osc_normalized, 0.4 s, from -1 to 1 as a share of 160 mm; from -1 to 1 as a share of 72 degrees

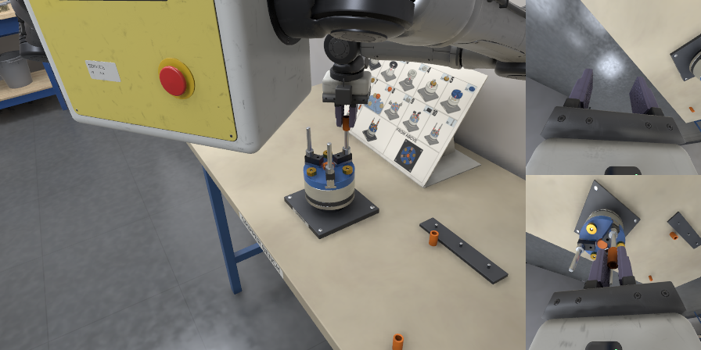R 387 -99 233, -1 0 -100, 15 -99 -1, 16. L 348 261 229, 0 0 -100, -1 -100 0, 60. Base. Camera -427 -365 698, 70 43 -58, 45 -88 -11

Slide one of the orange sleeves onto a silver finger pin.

[-0.008, 0.002, -0.204, 0.000, 0.000, 0.000, 1.00, 0.000, 0.000, 0.000, 0.000, 0.000, 0.000, -0.27, 0.000, 0.000, 0.000]
